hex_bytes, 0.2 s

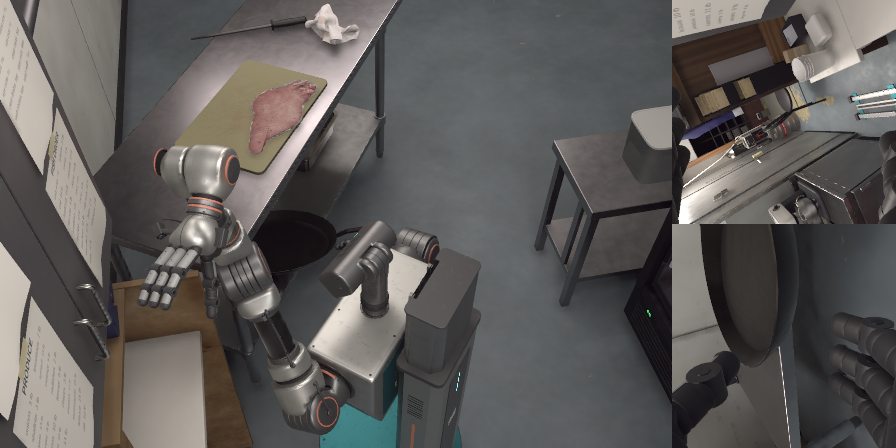R -61 2036 1586, -80 50 34, 46 87 -20, 59, tips 0 -39 145, 23 38 147, 0 38 147, -23 38 147. L -293 975 666, -20 50 -84, 41 82 39, 126, tips 0 76 145, 23 -74 147, 0 -74 147, -23 -74 147. Base. Camera 2362, -3 76 65, 100 5 0

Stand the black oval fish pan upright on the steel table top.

8058448398057EA7FA862800800800800800800800800800800800800800800800800800800000800800800800800800800800800800800800800800800
